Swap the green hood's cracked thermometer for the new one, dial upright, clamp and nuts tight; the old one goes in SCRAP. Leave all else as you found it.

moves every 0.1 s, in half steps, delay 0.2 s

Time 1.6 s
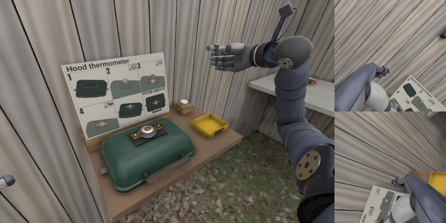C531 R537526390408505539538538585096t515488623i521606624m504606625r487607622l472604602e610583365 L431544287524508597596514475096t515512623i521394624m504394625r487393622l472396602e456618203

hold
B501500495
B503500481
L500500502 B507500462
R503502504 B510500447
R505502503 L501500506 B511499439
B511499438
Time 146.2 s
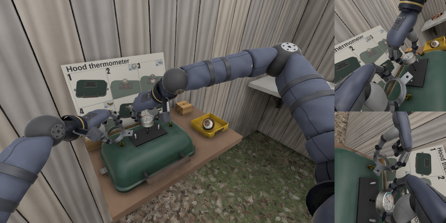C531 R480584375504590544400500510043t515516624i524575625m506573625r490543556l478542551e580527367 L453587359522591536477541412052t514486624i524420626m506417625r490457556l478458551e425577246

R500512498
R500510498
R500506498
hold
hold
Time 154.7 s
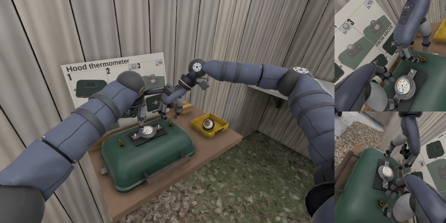C531 R504591390500600500403500475025t515527624i524566625m506567625r490540566l479539559e600545371 L475586371500600501507501400032t515477624i524431626m507429625r490460566l478461560e442558275

L477500481500538500500t501496499i499504499m500503499l501500499e481510483
L475500482500538500500t500498500i500501500m500501500l501500500e483506482
L475500484500538500500t501495499i500503499m500504499l501500499
L475502484500540500500t501489497i499506498m500506498r500500497l500500497
L477500483500540500500t500501500i500499500m500500501r500500501l500501500
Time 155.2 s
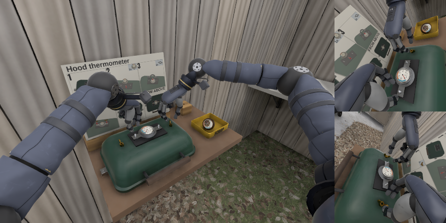C531 R504591390500600500403500475025t515527624i524566625m506567625r490540566l479539559e600544371 L468586367500600500471500404024t515473624i524434625m506433625r490460566l479461560e437561270

L475500482500538500500m500498501r500500501l500500501
L475498482500538500500
L475500484500538500500
L479512485500536500500
L482528487500530500500
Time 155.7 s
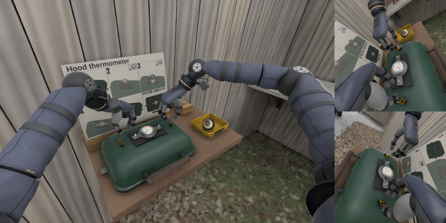C531 R504591390500600500403500475025t515527624i524566625m506567625r490540566l479539559e600544371 L461586362500600501439501421024t515473624i524434625m506434625r490460566l479461560e437563270

L489530492500522500500
L495516495
hold
hold
hold
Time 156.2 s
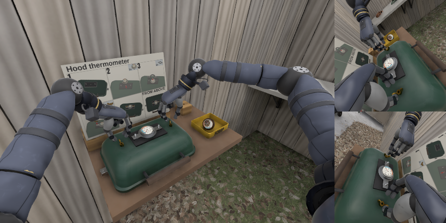C531 R504592390500600500403500475025t515527624i524566625m506567625r490540566l479539559e600544371 L458591360501600501424501435025t515473624i524434625m506434625r490460566l479461560e438566271

R500518500500496500500 L500518502500500502500
R500534500500494500500 L500534502498502502500
R500536502 L500534502
R500526502 L500526500
R502518500 L502518498
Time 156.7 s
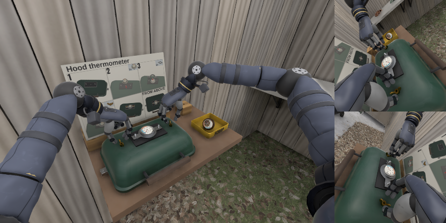C531 R504596390500600500404500473025t515527624i524566625m506567625r490540566l479539559e600547372 L458596360500600500424500435025t515473624i524434625m506434625r490460566l479461560e438568271

R502512498 L500512498
R500508498
L500504500
Ri500501500
R500502500t500503500i500497500m500496500 Lt500497500i500504500m500504500
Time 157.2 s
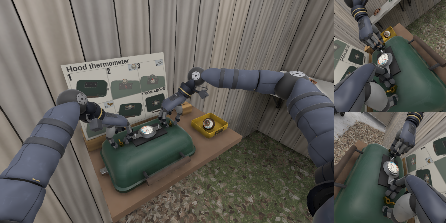C531 R504600390500600500404500472024t515527624i524566625m506567625r490540566l479539559e600548372 L458600360500600500424500435025t515473624i524434625m506434625r490460566l479461560e438570270

Rt500504500i500496500m500495500 Lt500496500m500505500
Li500505500m500505500
Rt500503500i500496500m500495500 Lt500497500i500505500m500505500
Rt500503500i500496500m500495500 Lt500497500i500505500m500505500
Rt500503500i500496500m500495500 Li500505500m500505500
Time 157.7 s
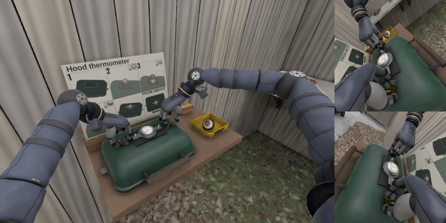C531 R504600390500600500404500472016t515531624i524563625m506561625r490540566l479539559e600548372 L458600360500600500424500435016t515469624i524438625m506439625r490460566l479461560e438570270

Rt500503500i500495500m500495500 Lt500497501i500505500m500505500
Rt500503500i500495500m500495500 Lt500497501i500505500m500505500
Rt500502500i500495500m500499500 Lt500501500i500506500m500501500
Rt500499500i500495500m500501500 Lt500498499m500501499
Rt500502499i500499499m500498499 Lt500493498i499502499m500503498r500500499l500500499
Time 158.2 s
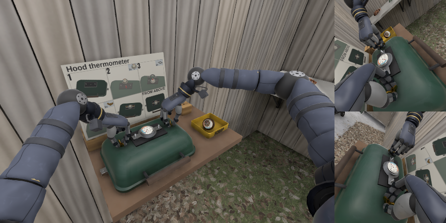C531 R504600390500600500404500472008t515533625i524556626m506555626r490540566l479539559e600548372 L458599360500600500424500435008t515468625i524445626m507445626r490460566l479461560e438570270

Rt500507498i499498499m500495498r500500499l500500499 Lt501488497i499502498m499505498r500500497l500500497
Rt501510497i499498498r500500497l501500497 Ll501500497
Ri499497499 Lr500500497
Rr500500497 Lt500493498r500500497l501499498
Rt500508498r500500497l500500498 Lt500492498i499504499l500500498
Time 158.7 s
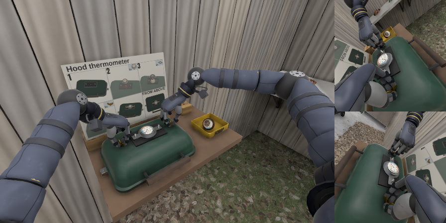C531 R504600390500600500404500472006t515534624i524556625m506554625r490540564l479539557e600548372 L458600360500600500424500435005t516466624i524445625m506445625r490460563l479461557e438570270

Ri499496499l500500498 Lr500500497l500500498
Rr500500497l500500498 L500500500r500500497l500500498
R500496500r500500497l501501498 L500494500l500499498
R500488500 L498486502500498500500r500499498l500499498
R500478500500512500500r500501498l500501498 L500478502502486500500e491488491
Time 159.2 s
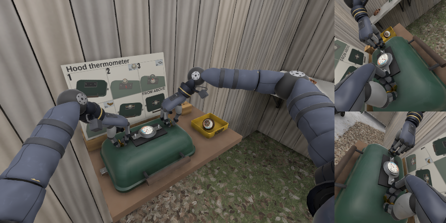C531 R504600390500600500404500472006t515534624i524556625m506555625r491540560l479539554e600548372 L458599359500600500424500435005t515466624i524445626m506445626r490460559l479460554e438570270

R500470500500524500500 L502474500502472500500e483488482
R497468496500530500500 L502474498500466500500r499499499l500499499e482488478
R493470495500532502500r499501499l500501499 L502476498500464500500e482486478
R482478491500534502500e501474494 L505480503500462500500
R469486485500534500500e489464494 L509482509500462500500r500499499
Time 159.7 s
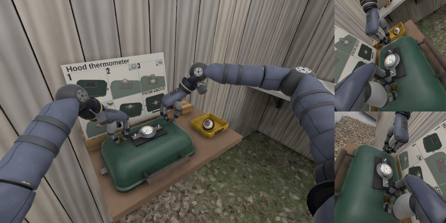C531 R503593390500600500400500493006t515534624i524556626m506555625r490541558l479541552e603543371 L458593360500600500441500419005t515466624i524445626m506445626r490459558l478459552e434567266

R456492477502532500500r500501499 L521488515502464500500
R451498471502530500500 L530494522502464500500
R458504474500524500500 L537496527500464500500
R471510484500518500500 L539498528500464500500
R487508494500510500500 L534506523500470500500
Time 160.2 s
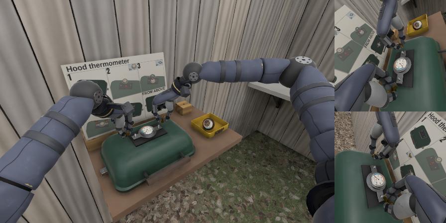C531 R493591384500600501402500521006t515534624i524556626m506555625r490542557l478541552e596535370 L464590364500600501472500404005t515466624i524445626m506445626r490458557l478458552e435563268

L525510516500480500500
R500500498 L511508508500490500500
L502502502500496500500
hold
L500500500
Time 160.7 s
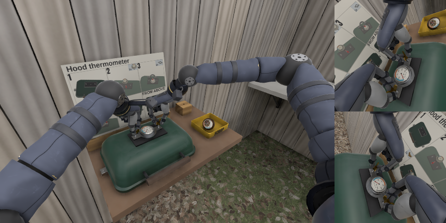C531 R491592383500600501403500525006t515534624i524556626m506555625r490542557l478541552e594534370 L470592368500600500489500401005t515466624i524445626m506445626r490458557l478458552e438562271

hold
R500500500 L500502500
L500504500
R498504498 L500506500
R500506498 L500506500
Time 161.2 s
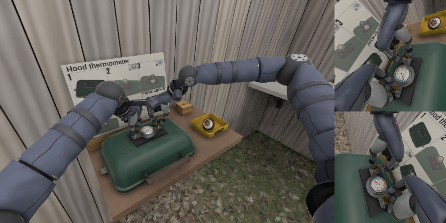C531 R491592383500600501403500525006t515534624i524556626m506555625r490542557l478541552e594534370 L470592368500600500489500401005t515466624i524445626m506445626r490458557l478458552e438562272

R500508500 L500508500
R500508500 L500508498
R500506500 L500506498
hold
L500500500
